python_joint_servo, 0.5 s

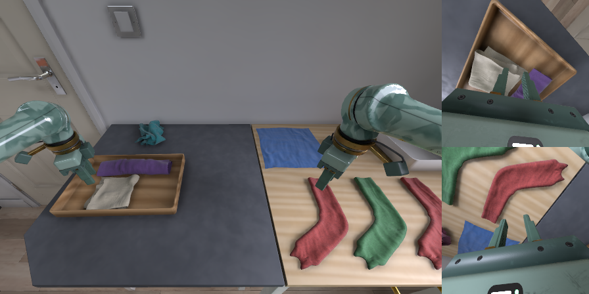R joints 89 57 -73 114 127 -121 57, 473 -267 134, 1 0 -100, -65 76 -1, 35. L joints 74 58 -61 87 114 -115 -4, 541 402 66, 0 0 -100, 92 40 0, 29. Torso joints 240. Base. Head 0 42. Camera 193 0 500, 74 0 -67, 0 -100 0
right.servo_j([1.552, 0.993, -1.267, 1.998, 2.215, -2.119, 0.999])
right.gripper.move(0.035)
left.servo_j([1.295, 1.020, -1.061, 1.514, 1.981, -2.006, -0.072])
left.gripper.move(0.029)
torso.move(0.240)
base.move(0.000, 0.000, 0.000)
head.move(-0.002, 0.733)

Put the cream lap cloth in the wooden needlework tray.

left.servo_j([1.244, 1.009, -1.018, 1.511, 1.948, -1.994, -0.420])
